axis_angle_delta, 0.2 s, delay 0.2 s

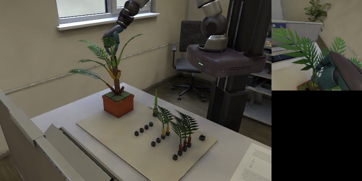R 524 -137 373, 2 32 -95, 97 -23 -6, 1, tips 15 36 124, 16 58 125, 6 45 63, -10 43 56, -22 42 51. Base. Camera 666 879 673, -22 -86 -45, -97 25 -1

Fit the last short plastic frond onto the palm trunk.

position: -0.2 -0.3 -1.1; rotation: 0.18 0.34 0.92 0.3; gripper: 0.0; thumb: 0.1 1.2 -0.4; index: 0.2 -1.1 -0.4; middle: 0.0 0.0 0.0; ring: 0.0 0.0 0.0; little: 0.0 0.0 0.0
base: 0.0 0.0 0.0
